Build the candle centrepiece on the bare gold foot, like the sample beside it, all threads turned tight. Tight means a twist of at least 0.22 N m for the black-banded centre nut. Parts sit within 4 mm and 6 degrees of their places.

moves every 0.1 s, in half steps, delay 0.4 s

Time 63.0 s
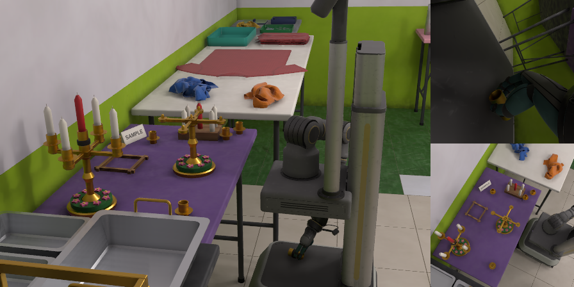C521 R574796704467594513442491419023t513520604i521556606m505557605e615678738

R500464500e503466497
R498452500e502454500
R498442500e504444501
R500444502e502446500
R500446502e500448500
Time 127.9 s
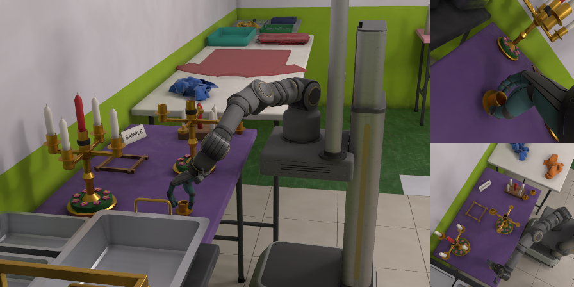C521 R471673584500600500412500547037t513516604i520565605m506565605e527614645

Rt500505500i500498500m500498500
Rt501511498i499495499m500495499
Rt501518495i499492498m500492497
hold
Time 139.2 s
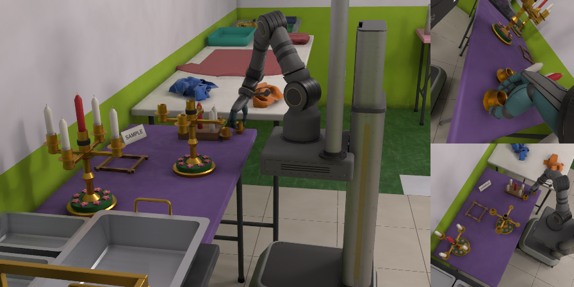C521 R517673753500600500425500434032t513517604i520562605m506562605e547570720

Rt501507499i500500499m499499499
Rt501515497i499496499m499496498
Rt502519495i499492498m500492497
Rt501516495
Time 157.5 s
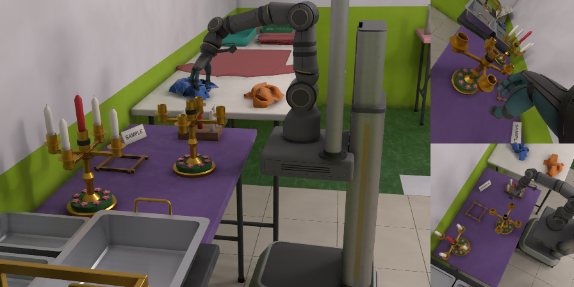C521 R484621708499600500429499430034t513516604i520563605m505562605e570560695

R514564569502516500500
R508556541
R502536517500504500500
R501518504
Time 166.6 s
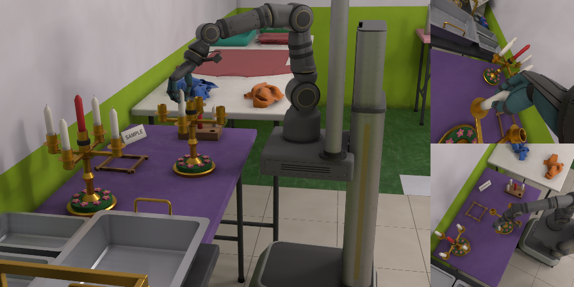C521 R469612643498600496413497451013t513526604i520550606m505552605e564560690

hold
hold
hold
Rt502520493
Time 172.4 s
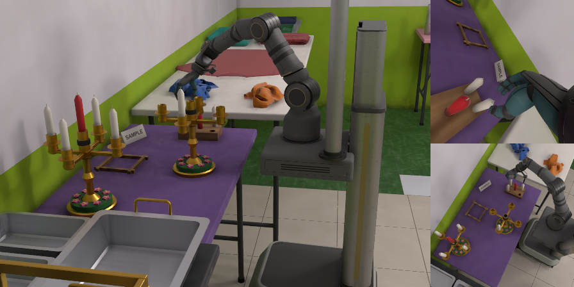C521 R466647758500600500402500478034t513516604i520562606m506563606e540571713

R500552500i500501500
R500542500
R500526500i500501500
R500510500
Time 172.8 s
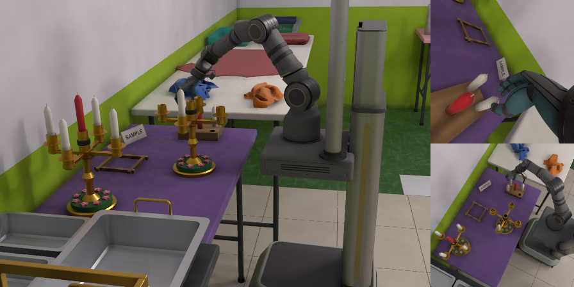C521 R466653758500600500402500478025t513522604i520559605m505560605e539572714

hold
Rt500502500i500498500m500497500
Rt500508500i500492500m500491500
Rt500505500i500495500m500496499
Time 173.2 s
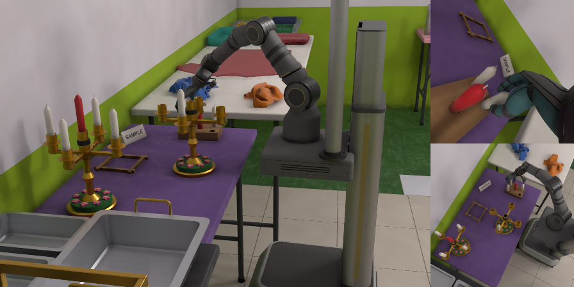C521 R466660758500600500402500478029t513518604i520560605m506560605e536575717

Rt500507499i500498500m500497499
Rt501514496i499495498m499494497
Rt502521493i499491497m499490496
Rm499489496
Rt501514495i499493498m500490496
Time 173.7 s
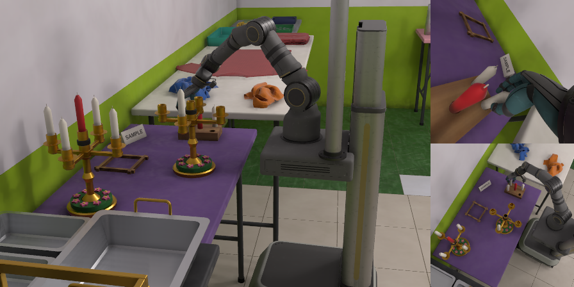C521 R466660758500600500402500478019t513523604i520555605m506554605e536575717

Rt500510497i499495499m500492497
hold
hold
R500478500
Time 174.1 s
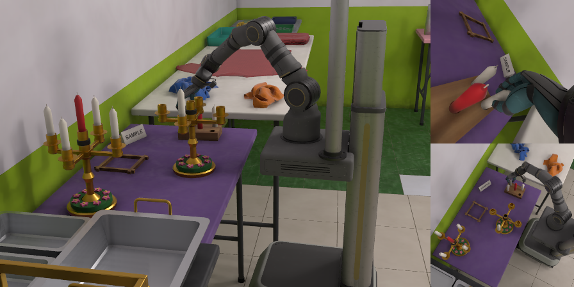C521 R466660758500600500402500478013t513528603i520553604m505554605e536575717

R500452500
R500416500
R500392500
R498374491
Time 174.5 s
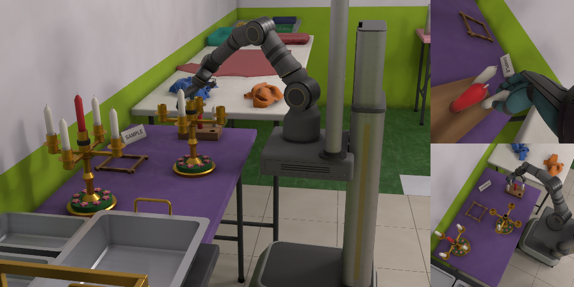C521 R466660758500600500402500478014t513527604i520553605m505554605e536575717

R495370478
R490382448t500512496
R485400418t500515495i499494498m500491497
R481420392t501517494i499493498m500490496
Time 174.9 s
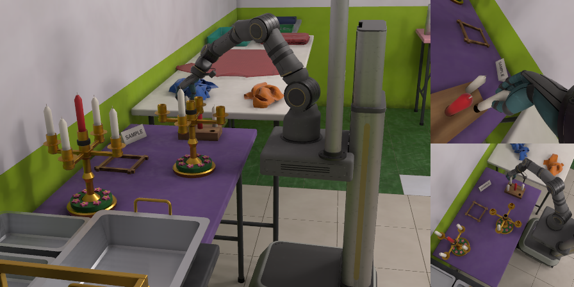C521 R466647758500600500402500478014t513527604i520553605m505554605e540571713

R478436381
R475446374t501519493i498492497m500488495
R476454373
R474458370
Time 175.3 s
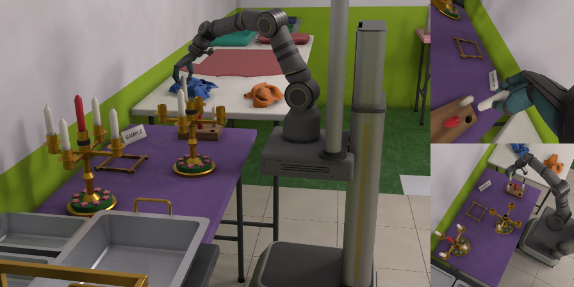C521 R464625749500600500402500478014t513527604i520553605m505554605e547566707

R476462371
R475462368
R475464368
R475466368
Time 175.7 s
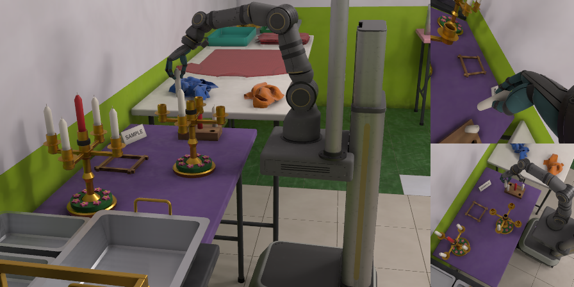C521 R460614726500600500402500478013t513527604i520552604m506554605e554562699

R476466371
R477470377
R480476390t502517494i500494499m499489496
R484496422t502519493i499493498m498488495
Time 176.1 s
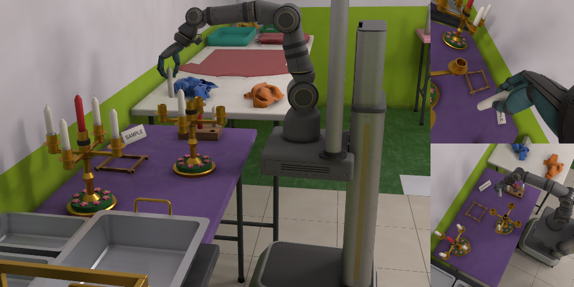C521 R455607702500600500402500478013t512527604i519552604m506554605e557561695

R491512452t502516495i499494499m499489496
R497516481t501513496i499496499m499491497
hold
hold
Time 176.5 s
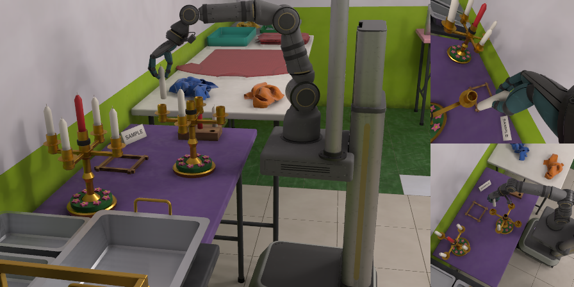C521 R451602678500600500402500478014t512527604i519552604m506554605e554562692

Ri499495498m500491496
hold
hold
hold
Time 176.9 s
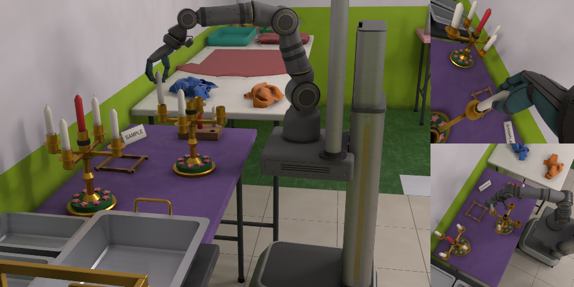C521 R450604672500600500402500478014t513527604i520553605m505554605e552562691

hold
hold
R499498504
hold
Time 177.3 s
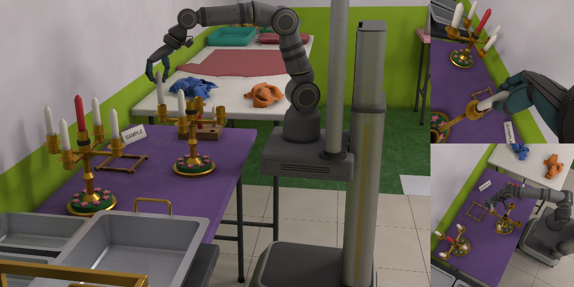C521 R450604672500600500402500478014t513526604i520552605m505553605e553562691

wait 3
R503504503501502502500
R505506503501502504500
R506510501
R503510503500500502500
R500512502
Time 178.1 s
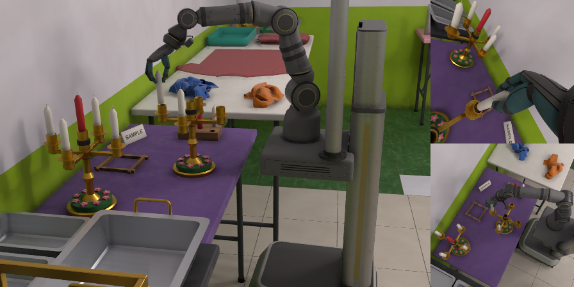C521 R450604672500600500402500478014t513526604i520552605m505553605e552562691

R500512502
R500512502
R500512502
R500510502
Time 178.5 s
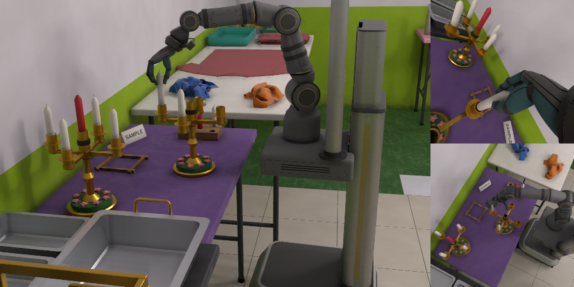C521 R451605672498600500402498479014t513526604i520552605m505553605e554562691

R500510502
R500510502
R500512502
R500512502
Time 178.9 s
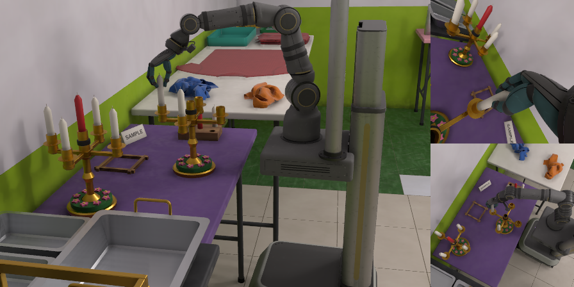C521 R451608672498600500402498479014t513526604i520552605m505553605e554562691

R500512502
R500512502
R500512502
R502512500
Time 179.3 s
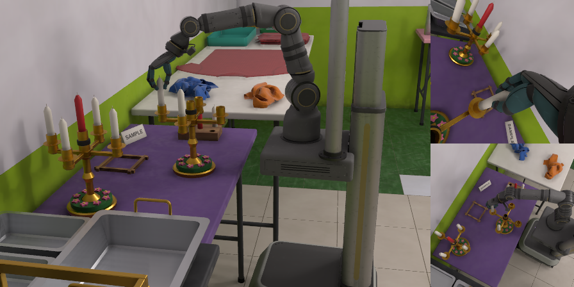C521 R451610672498600500402498479014t513526604i520552605m505553605e554562691

R501514502t500514495m499491496
Rt501516494m499490495
R498500501t501519493i499493498m499488495
Rm500488495
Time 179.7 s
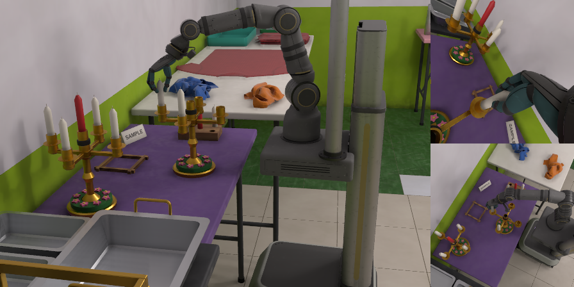C521 R451612672497600500402498479014t513526604i520552605m505553605e554562691

hold
R501500502500500500500
hold
hold
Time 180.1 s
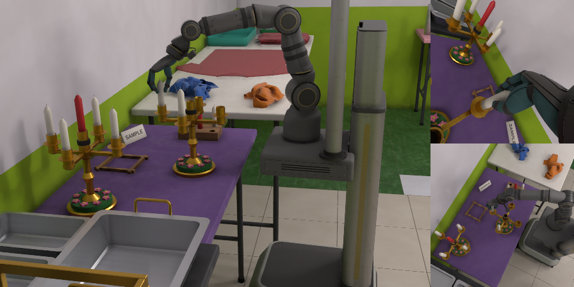C521 R451612672497600500402497479013t513527604i520552604m504553604e554562691

Rt500512496i499496499m500493497
Rt500502500i500499500m500499500
Rt500499500i500501500m500501500
Rt500498500i500501500m500501500
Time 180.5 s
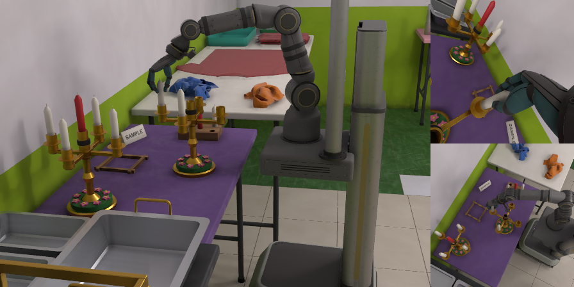C521 R451612672497600500402498479013t512527604i520552605m505553605e555562691

Rt500498500i500502500m500502500
Rt500498500i500503500m500502500
Rt500497500i500504500m500504500
Rt500497500i500502500m500502500
Rt500497500i500502500m500502500
Ri500502500
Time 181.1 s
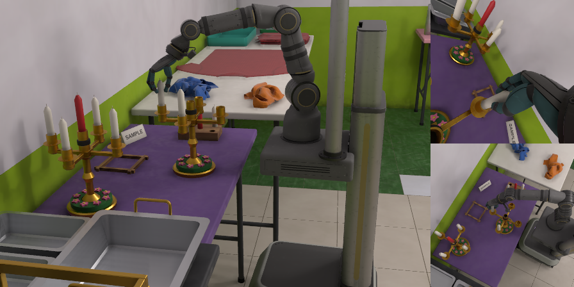C521 R451612672498600500402498479018t512524604i520554605m505556605e555562691

R500490502
R500468502
R497452514500504500500t501496500i500504500m500504500
R488456540500516500500
R479478575500530500500
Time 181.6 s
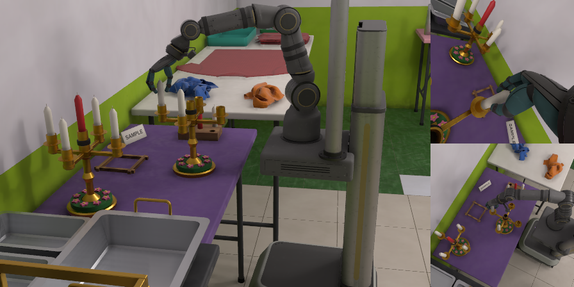C521 R451612672498600500402498479025t512521604i520558605m505559605e555562691

R470510606498544500500
R467536624498552500500
R472552631499556498500
R484558632500556498500
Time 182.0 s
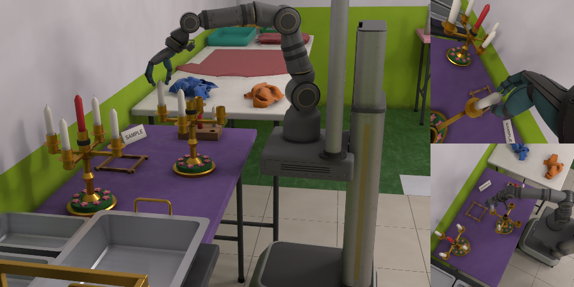C521 R450605675498600501402498482031t513518604i520561605m505561605e554562691

R501564630500558500500
R518570626500558500500
R536572620500560500500
R552576614500558498500
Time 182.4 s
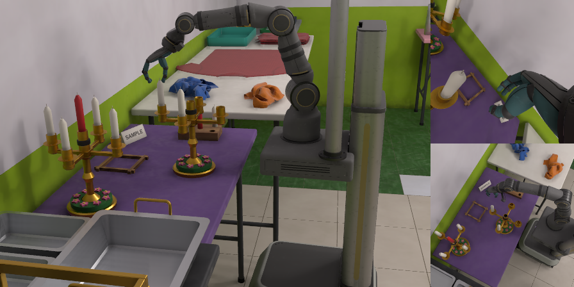C521 R445610696499600500401499513033t513517604i520562605m505563605e550563693

R563576606500556498500
R566576599500554498500
R562574589500552500500
R552570573500542500500
